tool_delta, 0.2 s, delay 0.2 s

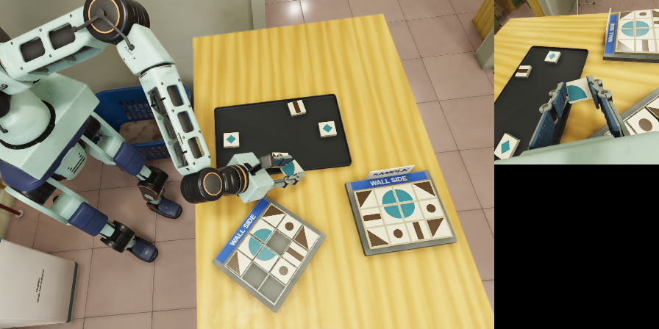R 42 787 366, 65 64 41, 53 0 -85, 44. Base. Camera 880, -8 90 44, 100 9 0

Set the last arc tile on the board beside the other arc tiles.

R452574445518500485492
